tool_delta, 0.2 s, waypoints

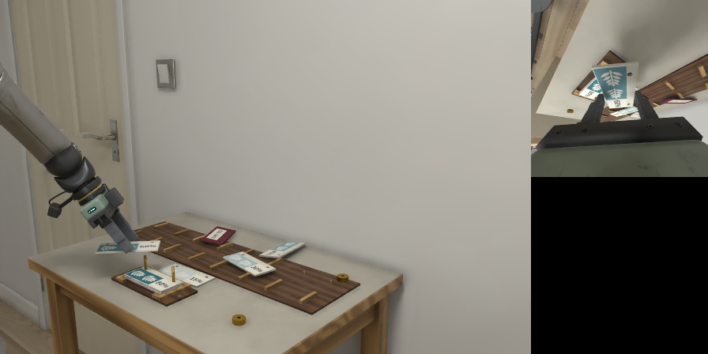R -299 383 1057, 54 84 6, -10 0 99, 55. Base. Camera 466, 0 22 97, 100 1 0

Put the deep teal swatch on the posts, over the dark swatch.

R478475512524500537490 B500500500
